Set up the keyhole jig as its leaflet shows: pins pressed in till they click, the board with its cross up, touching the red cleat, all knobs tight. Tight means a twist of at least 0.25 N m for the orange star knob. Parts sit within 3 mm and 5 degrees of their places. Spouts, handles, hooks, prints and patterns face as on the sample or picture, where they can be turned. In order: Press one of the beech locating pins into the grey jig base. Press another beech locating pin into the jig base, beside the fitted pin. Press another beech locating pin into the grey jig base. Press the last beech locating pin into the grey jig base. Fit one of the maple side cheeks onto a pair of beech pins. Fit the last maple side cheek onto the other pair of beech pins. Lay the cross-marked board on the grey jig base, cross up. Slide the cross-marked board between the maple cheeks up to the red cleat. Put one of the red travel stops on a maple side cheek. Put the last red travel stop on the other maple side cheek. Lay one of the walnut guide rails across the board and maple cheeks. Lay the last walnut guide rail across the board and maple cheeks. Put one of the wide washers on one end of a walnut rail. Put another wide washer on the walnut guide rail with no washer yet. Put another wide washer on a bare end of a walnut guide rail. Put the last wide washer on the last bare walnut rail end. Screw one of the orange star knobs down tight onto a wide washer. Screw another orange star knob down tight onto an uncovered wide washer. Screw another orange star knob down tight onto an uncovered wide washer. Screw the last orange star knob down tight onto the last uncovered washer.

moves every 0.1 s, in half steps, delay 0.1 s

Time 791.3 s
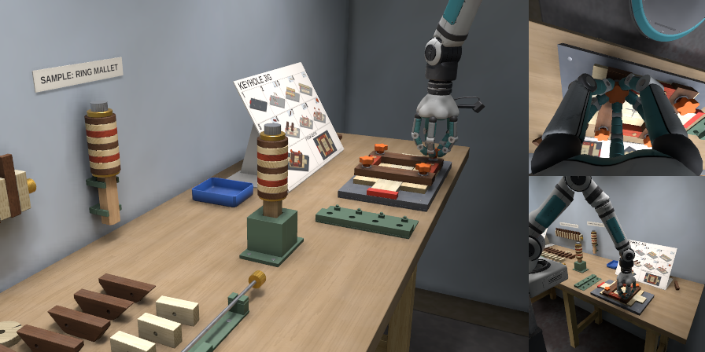C519 R611598591500600500409500459023t500481646i518494647m512515647r489516647l482494646e630449540

R509502498
R513502497t500499500i500499500m500500499r500500499
R518504493i501499500m501499500l500499500
R524504493t500495500i504497500m503501499r498501499l497497499
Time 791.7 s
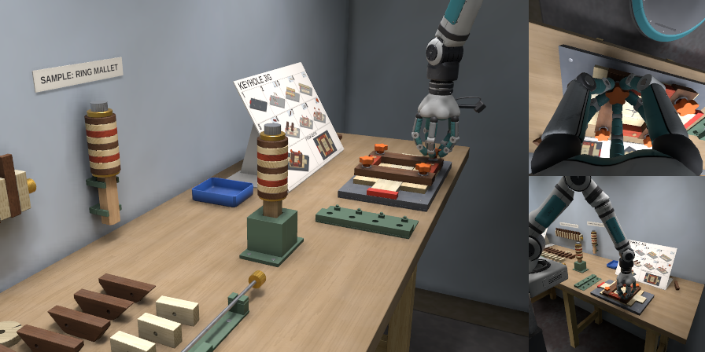C519 R612598591500600500409500459029t500480646i519494647m511520647r486520647l479496647e630449540

R528504491t500492500i508497500m507504499r497503499l493494499
R528504491t500489500i510496500m510506499r495505498l491492499
R526504495t500489500i511497500m511507498r496505497l488492499
R525504507t500489500i511496500m507509500r496504497l489496500
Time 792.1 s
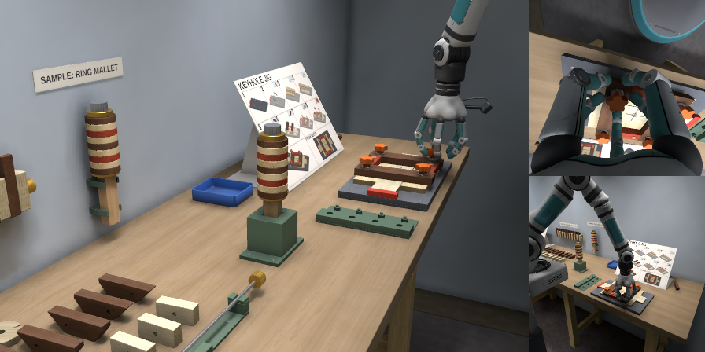C519 R616599590500600500409500459055t500469646i529490646m520526646r476534647l469488646e632449540

R529502520t500489500i512496500m505508500r496503497l490498500
R536502522t500490500i511497500m504507501r496500498l492499501
R544500513
R546498493r500495499
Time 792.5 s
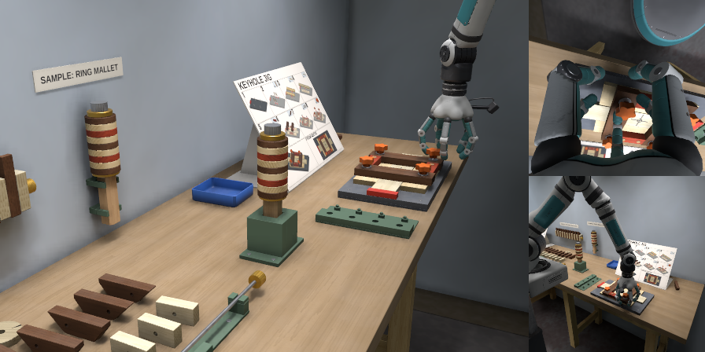C519 R623599594500600500409500459077t500456646i541487647m526535647r470542645l458486647e636450542

R540498473r502494499l499500500
R521498457m500501500r505494499
R500498449r506496500
R477500452r508500501
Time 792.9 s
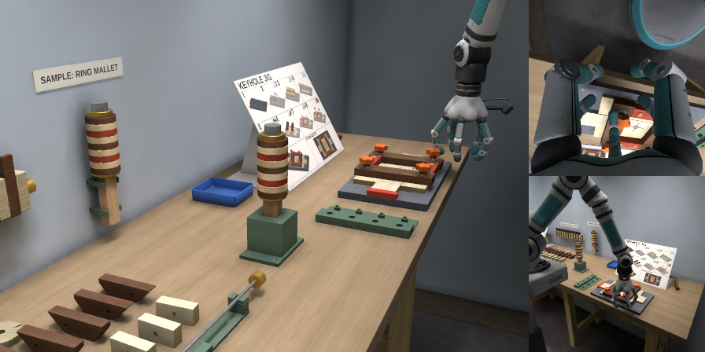C519 R628599588500600500409500459072t500455646i543486647m526536647r468529643l457486647e638447539

R460502465r507506503
R453504490r504511503
R456504514r499512504
R470504529r496510503
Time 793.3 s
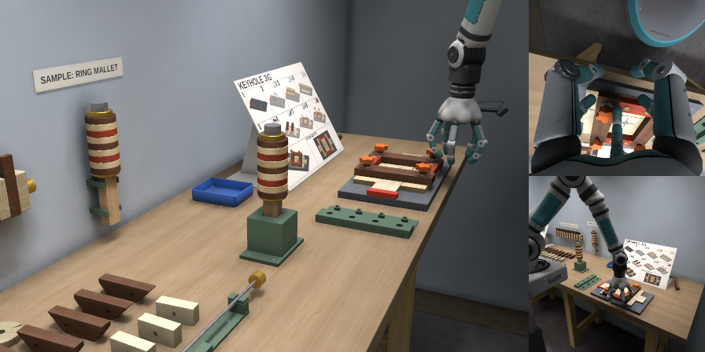C519 R620599584500600500409500459071t500455646i543486647m526536647r479535646l457486647e634447538

R485500536500500500500r495506502
R500498539r495505501
R515500538r492501501
R527498528
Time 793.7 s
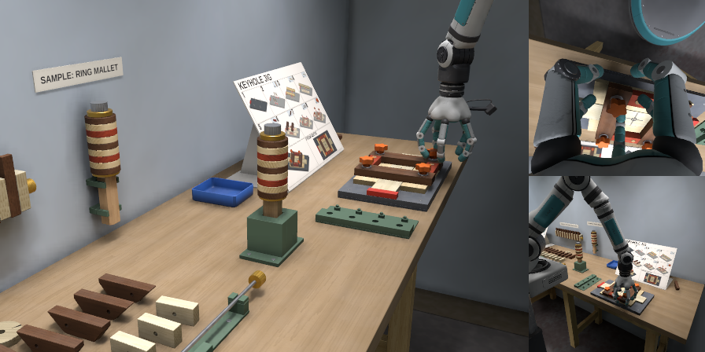C519 R619599592500600500409500458078t500455646i543486647m526536647r476546648l457486647e633449542

R537498518r494493500
R543498499r499492499
R543500478r501489498
R529500459r504490498
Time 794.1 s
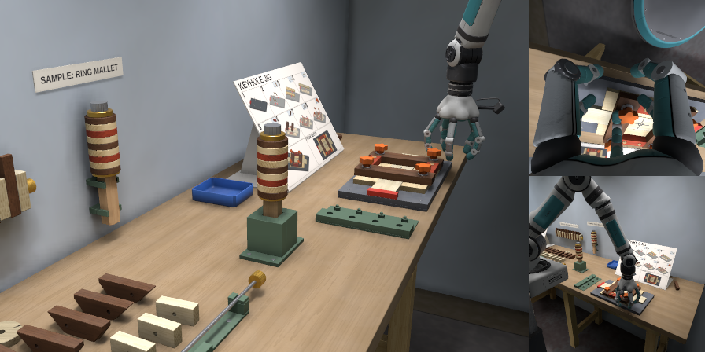C519 R627599593500600500409500459078t500455646i543486647m526536647r467540647l457486647e638449542

R508498449r506493498
R482498449r509497499
R463502460r510503500
R454504485r506509502
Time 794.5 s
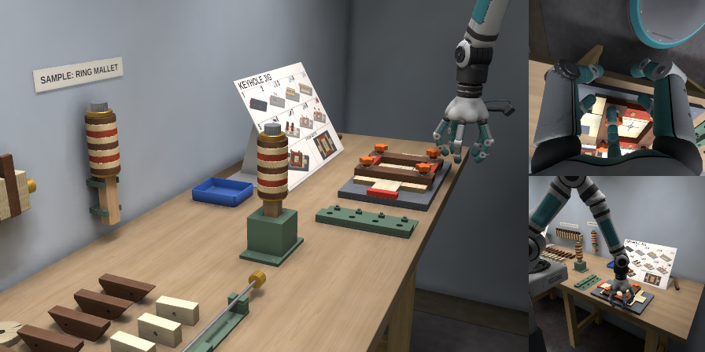C519 R625599584499600501408500460067t500455646i543486647m526536647r475523643l457486647e637446538

R454504507r500513503
R464504525r496513504
R480502537r492511503
R498500538r493508502
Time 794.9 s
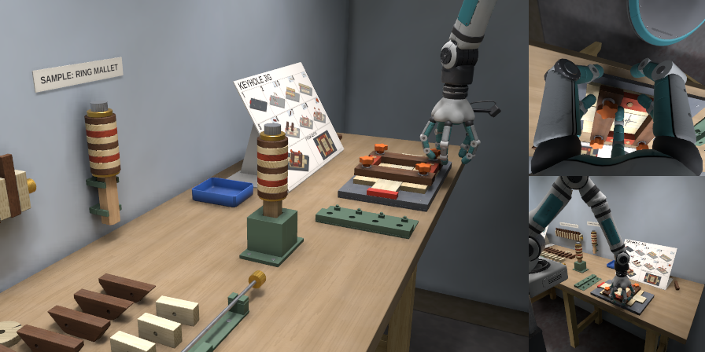C519 R618600587500600500409500459073t500455646i543486647m526536647r480539646l457486647e633448540

R511498537r492503501
R524498531r492499501
R534498521r494494500
R542498502r499493499
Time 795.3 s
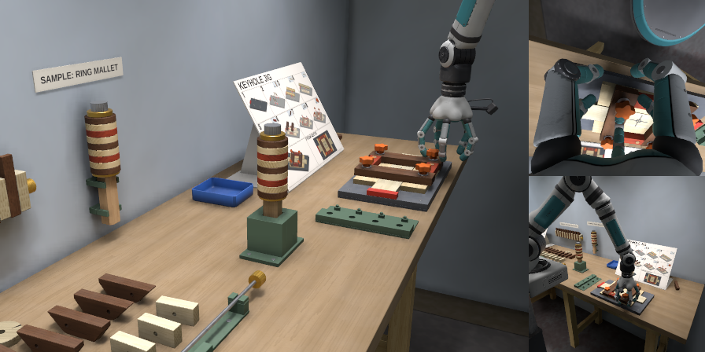C519 R622600594500600500409500458081t500455646i543486647m526536647r470546648l457486647e635450543

R542498484r500490499
R532498464r503489499
R514500450r507491499
R488500449r510495499
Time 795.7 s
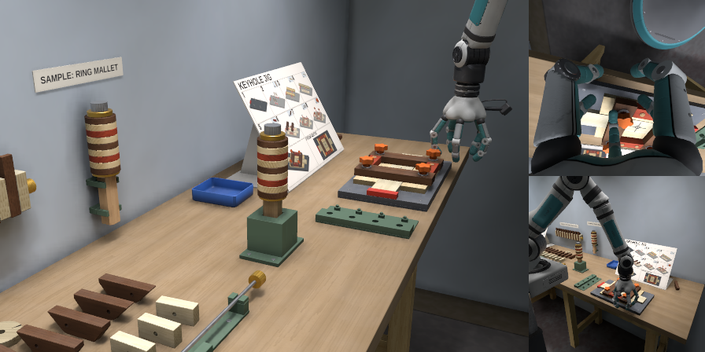C519 R628599589500600501409500460076t500455646i543486647m526536647r464531646l457486647e638447540

R468502457r511501499
R455504479r508507501
R451504500r502512502
R461504521r497513503
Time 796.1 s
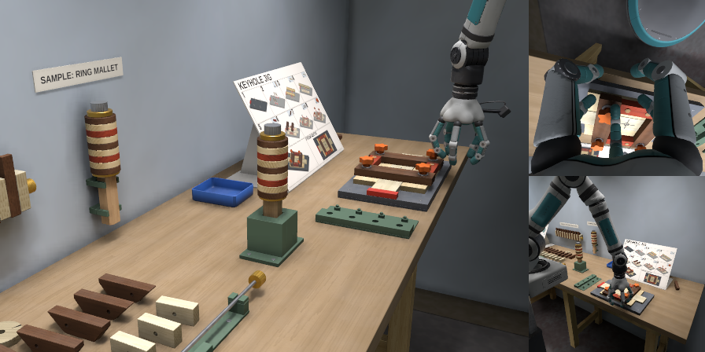C519 R621599584499600500409500459067t500455646i543486647m526536647r481529644l457486647e634447538

R477502534r493512503
R492500539r493508502
R507498538r491504501
R521498535r492500501
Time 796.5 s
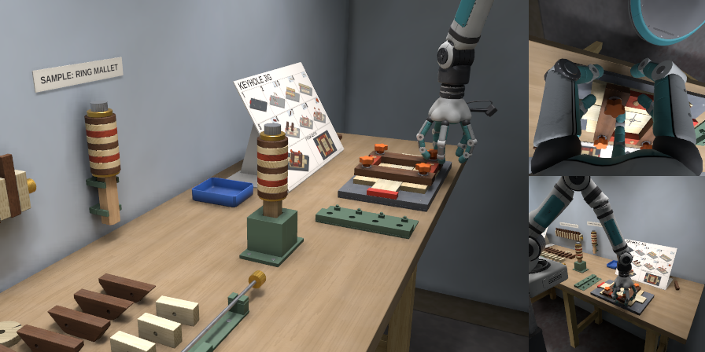C519 R618600590500600500409500458076t500455646i543486647m526536647r478543647l457486647e633449541

R532498525r493495500
R541500508r497492500
R543500488r500491499
R535498468r503490499
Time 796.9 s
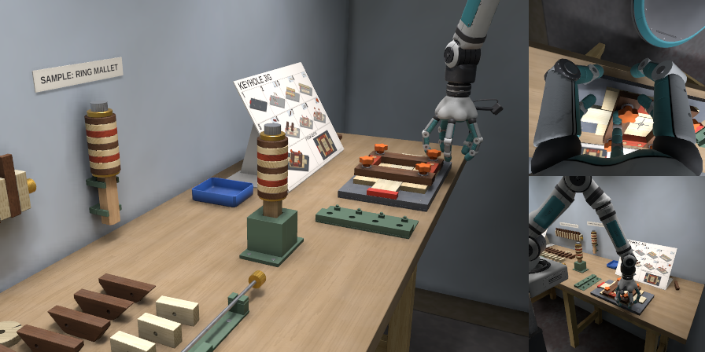C519 R626600593500600500409500459080t500455646i543486647m526536647r467542647l457486647e637450543

R518498453r506491499
R494500448r507493499
R473500454
R457502473r506505501
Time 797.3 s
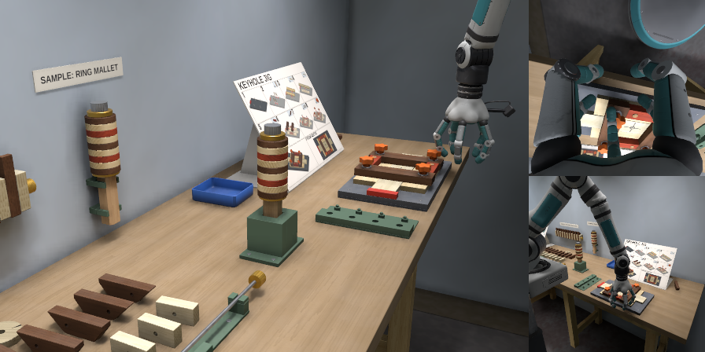C519 R626599585499600501408500460068t500455646i543486647m526536647r471523644l457486647e637446539

R450504496r502511502
R458504518r497514503
R471504531r495516504
R485500525r492512503
